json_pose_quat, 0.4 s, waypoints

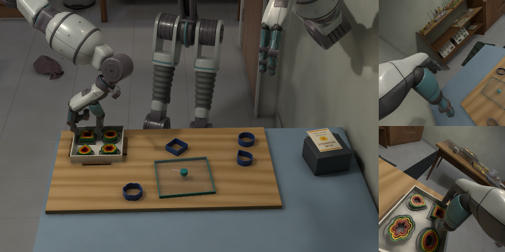R 608 -160 842, 1 1 -100, 30 -95 0, 30, tips 21 22 153, 22 91 155, 9 55 81. L 714 441 1279, 0 0 -100, -100 0 0, 119, tips 21 13 152, 30 -130 154, 6 -130 154. Base. Camera 2160 613 2077, -79 -21 -58, -27 96 1
{"right": {"position": [0.608, -0.160, 0.842], "rotation": [0.003, -0.988, -0.154, -0.005], "gripper": 0.030, "thumb": [0.021, 0.022, 0.153], "index": [0.022, 0.091, 0.155], "middle": [0.009, 0.055, 0.081]}, "left": {"position": [0.714, 0.441, 1.279], "rotation": [0.000, -0.707, 0.707, -0.001], "gripper": 0.119, "thumb": [0.021, 0.013, 0.152], "index": [0.030, -0.130, 0.154], "middle": [0.006, -0.130, 0.154]}, "base": [0.000, 0.000, 0.000]}

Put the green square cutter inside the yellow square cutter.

{"right": {"position": [0.608, -0.160, 0.856], "gripper": 0.036, "thumb": [0.021, 0.018, 0.153], "index": [0.021, 0.100, 0.154], "middle": [0.009, 0.054, 0.087]}}
